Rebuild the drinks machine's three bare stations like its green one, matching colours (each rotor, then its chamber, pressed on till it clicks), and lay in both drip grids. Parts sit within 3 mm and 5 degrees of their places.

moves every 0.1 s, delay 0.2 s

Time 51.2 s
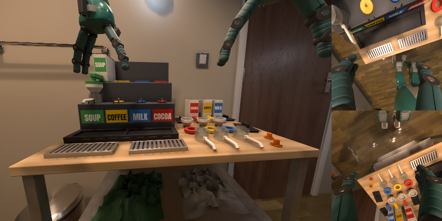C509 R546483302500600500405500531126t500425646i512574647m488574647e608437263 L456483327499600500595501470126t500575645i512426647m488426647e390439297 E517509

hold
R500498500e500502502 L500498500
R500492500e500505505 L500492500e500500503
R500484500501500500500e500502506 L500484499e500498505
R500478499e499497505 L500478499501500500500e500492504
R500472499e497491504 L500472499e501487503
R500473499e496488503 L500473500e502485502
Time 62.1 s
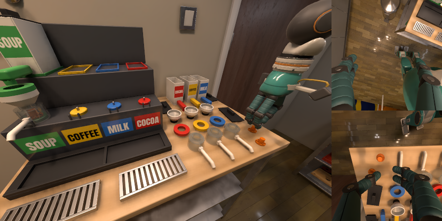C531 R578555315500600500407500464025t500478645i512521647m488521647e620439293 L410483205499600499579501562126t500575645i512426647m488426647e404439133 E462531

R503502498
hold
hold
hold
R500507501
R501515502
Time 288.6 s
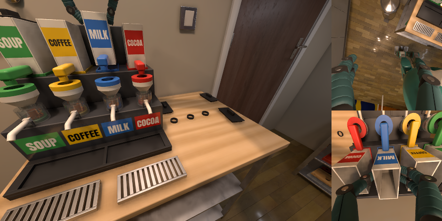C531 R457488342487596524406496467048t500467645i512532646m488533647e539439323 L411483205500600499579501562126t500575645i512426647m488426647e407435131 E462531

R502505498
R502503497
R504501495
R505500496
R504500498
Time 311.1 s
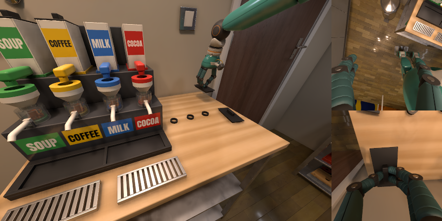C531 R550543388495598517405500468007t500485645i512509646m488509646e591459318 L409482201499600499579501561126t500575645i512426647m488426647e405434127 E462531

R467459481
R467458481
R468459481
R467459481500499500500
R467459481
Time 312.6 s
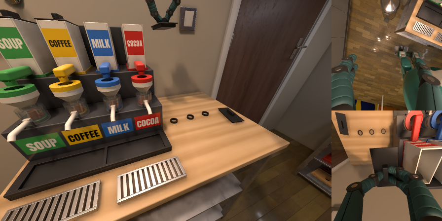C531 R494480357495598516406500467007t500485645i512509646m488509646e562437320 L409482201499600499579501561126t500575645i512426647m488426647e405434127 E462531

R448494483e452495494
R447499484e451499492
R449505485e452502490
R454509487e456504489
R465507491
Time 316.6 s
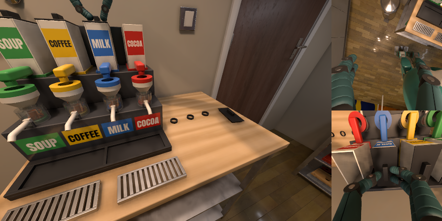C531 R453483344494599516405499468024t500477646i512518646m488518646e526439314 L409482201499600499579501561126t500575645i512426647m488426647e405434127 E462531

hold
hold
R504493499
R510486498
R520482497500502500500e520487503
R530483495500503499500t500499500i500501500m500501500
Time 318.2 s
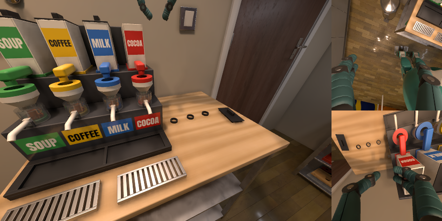C531 R501486343497598517402500483028t500477646i512522647m488522646e577438318 L409482201500600499579501561126t500575645i512426647m488426647e405434127 E462531

R541535503500502499500
R541536504
R540537504499501500500
R539537503
R539538503
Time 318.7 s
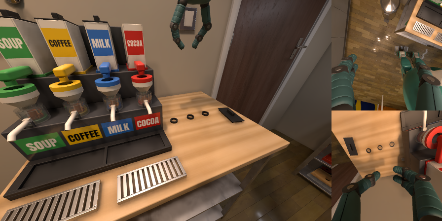C531 R521502344498598518401500486028t500477646i512522647m488522646e594442313 L409482201500600499579501561126t500575645i512426647m488426647e405434127 E462531

R539538504
R539537504500501500500
R539537503
R539538503
R539537504
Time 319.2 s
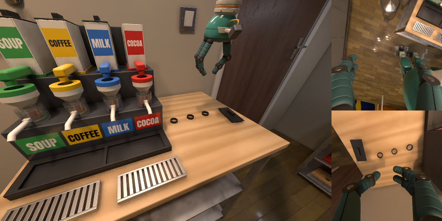C531 R544525346498599517401500487028t500477646i512522647m488522646e610446303 L409482201499600499579501561126t500575645i512426647m488426647e405434127 E462531

R539537504
R539537503
R538536503
R535532503
R526524502
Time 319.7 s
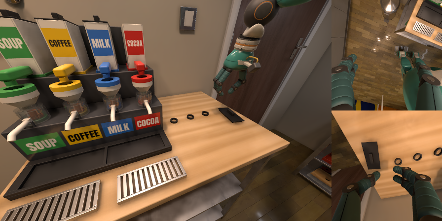C531 R565545348498599517401500487028t500477646i512522647m488522646e615447298 L409482201499600499579501561126t500575645i512426647m488426647e405434127 E462531

R517516501
R508508501
hold
hold
hold
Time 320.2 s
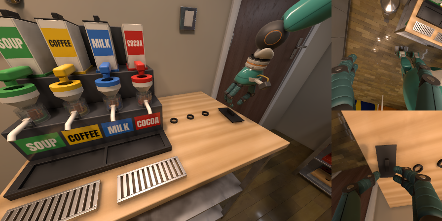C531 R576554349498599517401500487028t500477646i512522647m488522646e615447298 L409482201499600499579501561126t500575645i512426647m488426647e405434127 E462531

hold
R499506500
R498513501
R499518501500501500500
R499519501
R500516500
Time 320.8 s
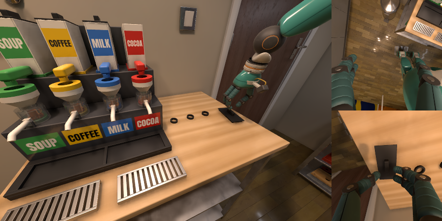C531 R575559349498599517401500488028t500477646i512522647m488522646e614450301 L409482201499600499579501561126t500575645i512426647m488426647e405434127 E462531

R500513499e493504507
R500507500
hold
hold
Rt500504500i500496500m500496500
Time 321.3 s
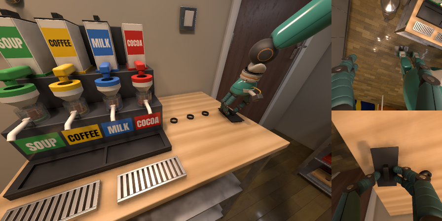C531 R575566354498599517401500488028t500477646i512522647m488522646e612453309 L410483205499600499579501562126t500575645i512426647m488426647e407435131 E462531

Rt500505500i500495500m500495500
Rt500505500
Rt500505500i500495500m500495500
Rt500505500i500495500m500495500
Rt500505500i500495500m500495500
Rt500505500i500495500m500495500
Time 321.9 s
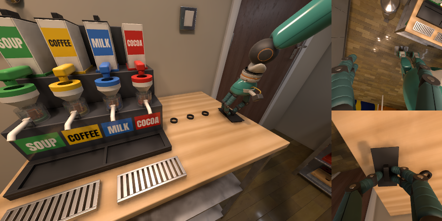C531 R575564349498599517401500488017t500483646i512517647m488517646e611452303 L409482201499600499579501561126t500575645i512426647m488426647e405434127 E462531

Rt500503500i500495500m500495500
Rt500503499i500498499m500498499
Rt500510496i500494497m500493497
Rt500516492i500489495m500489495
Rt500518491i500487494m500487494
hold
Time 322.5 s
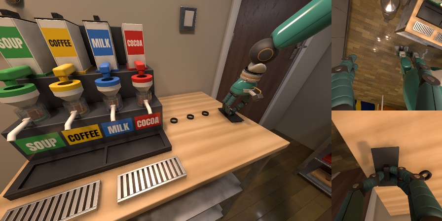C531 R575564349498599517401500488008t500487646i512512646m488512647e611452303 L409482201499600499579501561126t500575645i512426647m488426647e405434127 E462531

Rm500486494
Ri500487495
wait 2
R496492500
R490483500500499500500
R479472501500498500500
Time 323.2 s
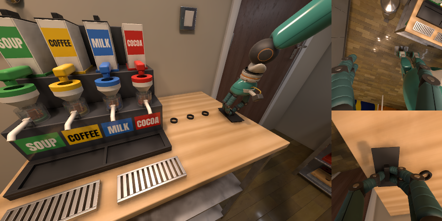C531 R575564349498599517401500488007t500488645i512512646m488512646e612451303 L409482201499600499579501561126t500575645i512426647m488426647e405434127 E462531

R470465501500498500500
R465460501500498500500
R463459501500497500500
R462459502500497500500
R462459501500497500500
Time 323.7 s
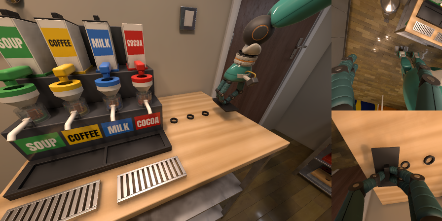C531 R563549349497598517401500485007t500488645i512512646m488512646e612448302 L409482201499600499579501561126t500575645i512426647m488426647e405434127 E462531

R462458501500497500500
R462458501
R462459502500498500500
R462460502
R462460501500498500500e475492515
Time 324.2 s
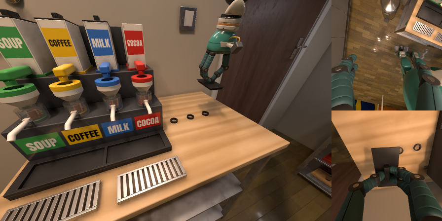C531 R541524350496598517402500480006t500488645i512512646m488512646e605446307 L409482201499600499579501561126t500575645i512426647m488426647e405434127 E462531

R461459501e472490514
R461459501500498500500e469490514
R462460501
R462460501500498500500
R461459501500498500500
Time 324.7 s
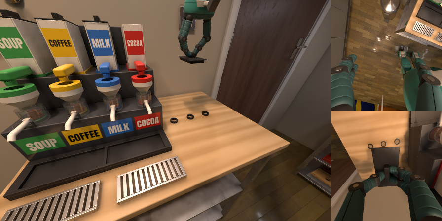C531 R522505351496598517403500477006t500488645i512512646m488512646e593442313 L409482201499600499579501561126t500575645i512426647m488426647e405434127 E462531

R460461501500498500500
R458463501500498500500
R455469501500497500500
R453475501500496500500e452488501
R452486501501496500500
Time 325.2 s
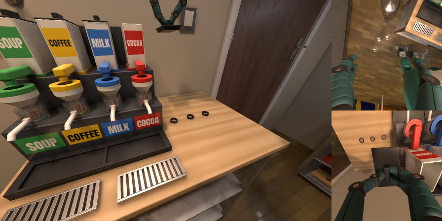C531 R499483357495599516404500472006t500488645i512512646m488512646e568437324 L410483205499600499579501562126t500575645i512426647m488426647e407435131 E462531

R454496501501496500500
R464505500500497500500
R476506500500498501500
R489503501
R497501500
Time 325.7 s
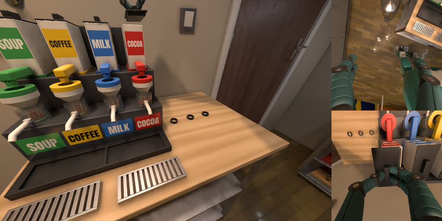C531 R476478352495599516406500467006t500488645i512512646m488512646e547435319 L409482201499600499579501561126t500575645i512426647m488426647e405435128 E462531

R500500500
hold
hold
hold
R501502501501500503500
R502504501502500507500
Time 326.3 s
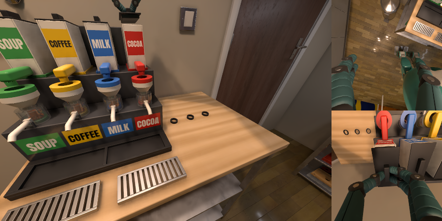C531 R474479352494599516406500466006t500488645i512512646m488512646e546436319 L409482201499600499579501561126t500575645i512426647m488426647e405434127 E462531

R503506501502500509500
R504506500501500509500
R503504499
R502503499
R502502498
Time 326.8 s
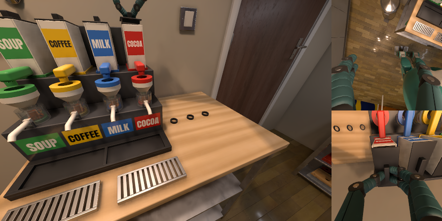C531 R475481353482597519407489466006t500488645i512512646m488512646e556438320 L409482201499600499579501561126t500575645i512426647m488426647e405434127 E462531

R504502497
R503502498500500497500
R500503500499500493500
R497505500499500491500
R496506500499500491500
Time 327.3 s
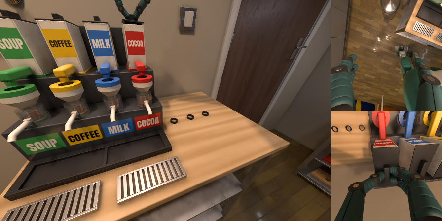C531 R476482352484597518406491466006t500488645i512512646m488512646e554438320 L409482201499600499579501561126t500575645i512426647m488426647e405434127 E462531

R496505500499500494500
R497503501
hold
R500502500
hold
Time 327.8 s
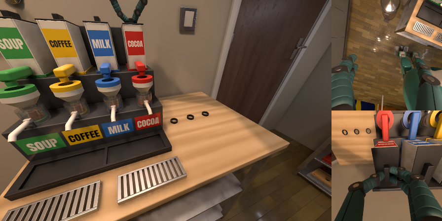C531 R474484360494598516406500466007t500488645i512512646m488512646e547438328 L409482208499600499579501562126t500575645i512426647m488426647e405434134 E462531

hold
R500500500t500508497i500493498m500493498
R500498500t500501500i500499500m500499500
R500497500t500499500i500502500m500501500
R500496500i500500499
Rt500500499i500501499m500501499
Rt500498500i500502500m500502500
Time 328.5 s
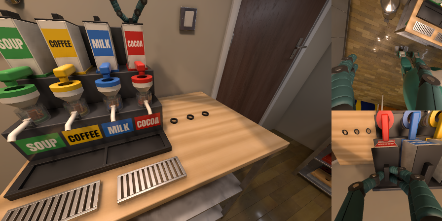C531 R475484352495598516406500466010t500486646i512513647m488513647e548438320 L409482201500600499579501561126t500575645i512426647m488426647e405434127 E462531

Rt500491499i500509500m500509499
Rt500491500i500508500m500508500
Rt500494500i500505500m500505500
hold
hold
